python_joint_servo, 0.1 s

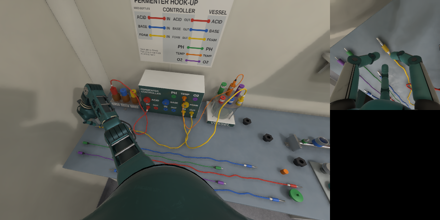R joints -36 52 54 38 -92 113, 503 389 66, 0 0 -100, 33 -94 0, 30, tips 0 -23 153, 21 12 153, -21 12 153. Torso joints 657. Base. Camera 105 0 695, 61 -1 -79, -1 -100 0
arm.servo_j([-0.623, 0.906, 0.942, 0.670, -1.609, 1.965])
arm.gripper.move(0.030)
arm.move_thumb(0.000, -0.023, 0.153)
arm.move_index(0.021, 0.012, 0.153)
arm.move_middle(-0.021, 0.012, 0.153)
torso.move(0.657)
base.move(0.000, 0.000, 0.000)

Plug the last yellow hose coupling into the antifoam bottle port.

arm.servo_j([-0.629, 0.916, 0.917, 0.666, -1.603, 1.948])
arm.gripper.move(0.031)
arm.move_thumb(0.000, -0.023, 0.152)
arm.move_index(0.021, 0.012, 0.152)
